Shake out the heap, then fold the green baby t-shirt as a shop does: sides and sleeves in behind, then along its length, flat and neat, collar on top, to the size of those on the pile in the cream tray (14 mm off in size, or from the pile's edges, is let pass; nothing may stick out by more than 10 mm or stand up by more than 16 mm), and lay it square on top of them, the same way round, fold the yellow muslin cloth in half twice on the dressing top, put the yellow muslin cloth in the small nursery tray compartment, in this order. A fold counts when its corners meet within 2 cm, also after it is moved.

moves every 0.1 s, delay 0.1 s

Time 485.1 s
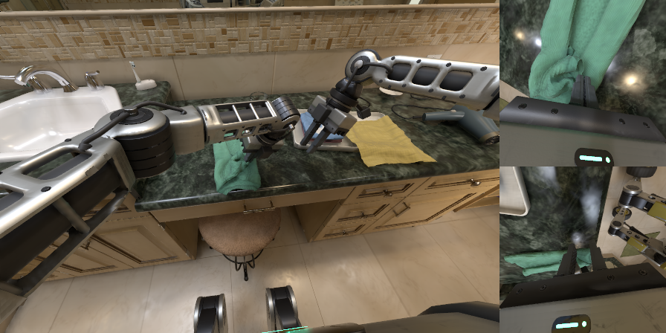C548 R541583341462592486534500406025e606526291 L499601348461590521589531533001e461540297 E494548

L501495500
L502495500501500499525
L503494501501500498500
L504493501501500497500
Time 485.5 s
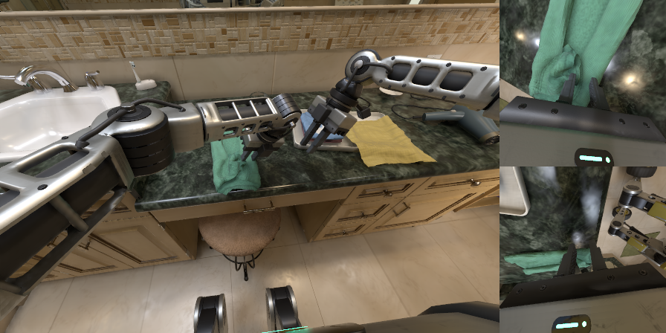C548 R541583341462591486534500406025e606526291 L499599348462590522590529533026e460538297 E494548

L505492501501501496500
L503492501501500496500
L498489499501498495500
L494486497500495493500
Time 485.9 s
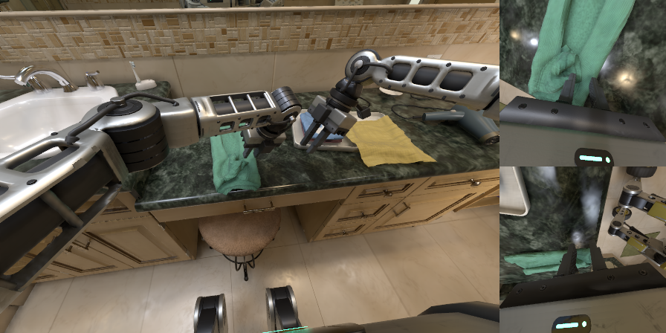C548 R541583341462591486534500406025e606526291 L501596348468592523591524534026e457537298 E494548

L489482496500490492500
L485482494500486491500
L484485493499485491500
L485490493499485490500
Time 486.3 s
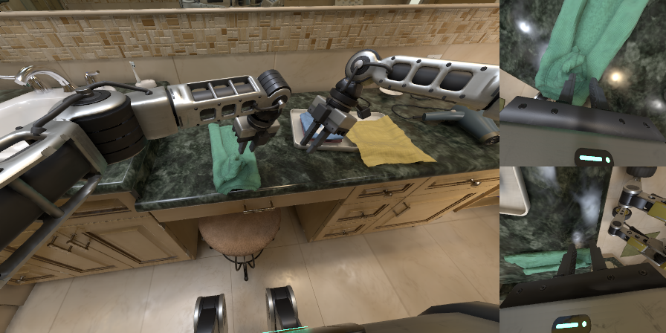C548 R541583341462591486534500406025e606526291 L496589346476595519587512548026e445534299 E494548

L488495494500485491500
L490499494500486492500
L491501494499486492500
L491502494499485491500
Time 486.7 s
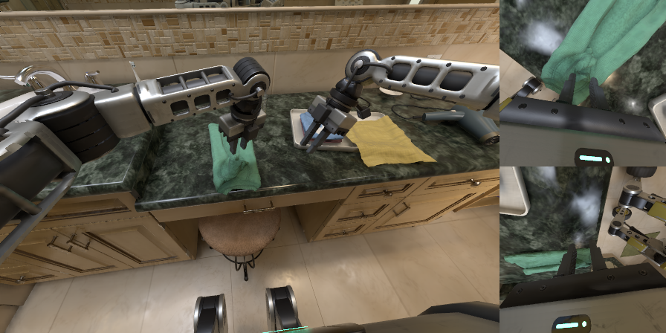C548 R541583341462591486534500406025e606526291 L491587343485598515576502565026e436536298 E494548

L491502494500485491500
L491502494500485491500
L491501494499484491500
L491501495498484491500
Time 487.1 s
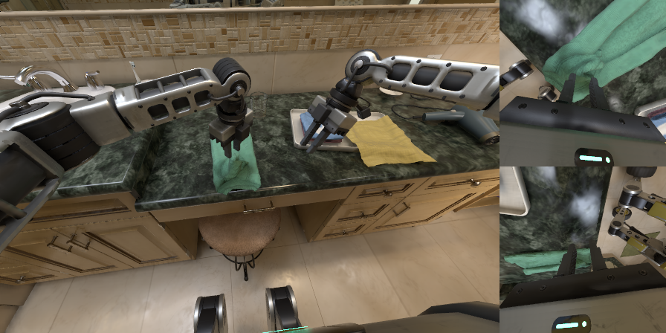C548 R541583341462591486534500406025e606526291 L487587341496599512558493581026e427539296 E494548

L492502495498484491500
L492502494498484491500
L492502493497485491500
L493501494497485491500
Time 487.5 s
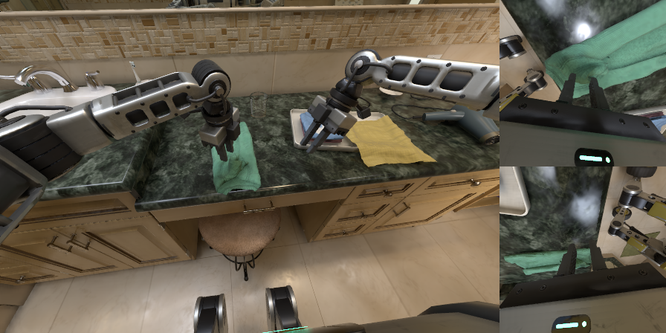C548 R541583341462591486534500406025e606526291 L483588338507599509536489593026e419543293 E494548

L493502495497485492500
L493502495497485492500
L494501495497486492500
L494501495496487493500
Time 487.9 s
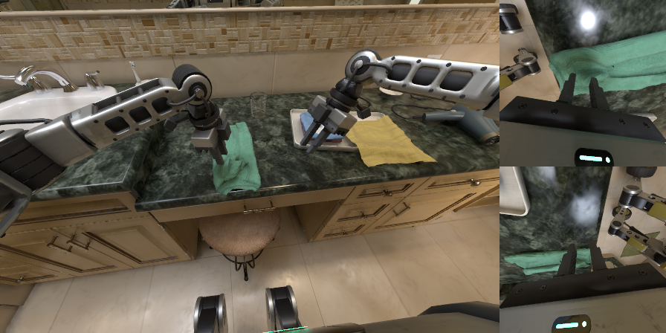C548 R541583341462591486534500406025e606526291 L480589336517598508513490599026e412546289 E494548

L495501496496488494500
L495502496496489494500
L495501496497490494500
L495501497497491495500
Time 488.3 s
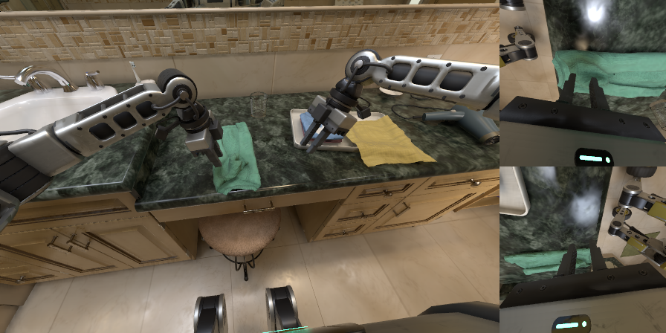C548 R541583341462591486534500406025e606526291 L478589334525597506495495600026e408549286 E494548

L497501497497492496500
L497501497497494497500
L498500499498497498500
L499500500
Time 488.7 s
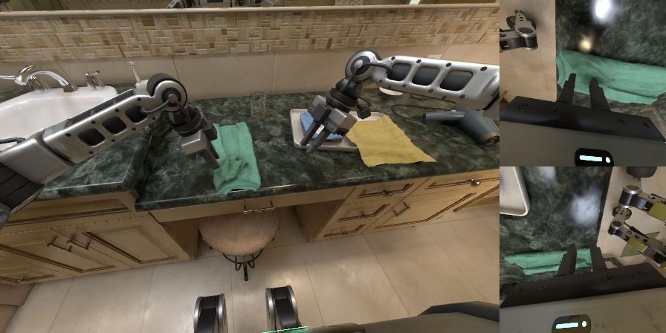C548 R541583341462591486534500406025e606526291 L477589333530595505484500599026e406550284 E494548

hold
hold
R489501501 L500502501501500499500
R476503503500500501500 L500504502501500497500
